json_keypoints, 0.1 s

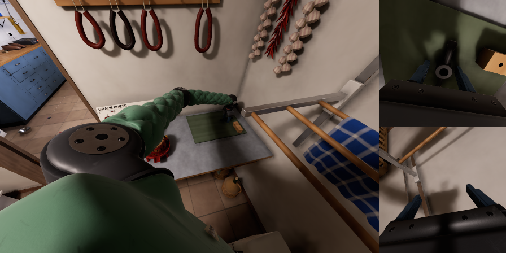R 335 -598 1637, 59 -32 -74, 67 71 23, 110. L 953 439 825, 0 0 -100, -47 -88 0, 62. Base. Head 46 46. Camera 115 57 1619, 48 50 -72, 72 -70 0
{"right": {"points": [264.1, -559.3, 1726.4, 291.0, -643.4, 1622.4, 378.2, -551.7, 1651.9]}, "left": {"points": [952.7, 439.5, 944.7, 933.8, 402.9, 824.8, 972.2, 475.6, 824.7]}, "base": [0.0, 0.0, 0.000], "head": [0.798, 0.800]}

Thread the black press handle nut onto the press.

{"right": {"points": [264.1, -559.4, 1726.4, 291.0, -643.5, 1622.3, 378.2, -551.8, 1651.9]}, "left": {"points": [952.3, 439.1, 945.2, 942.7, 420.2, 825.2, 962.4, 457.6, 825.2]}}
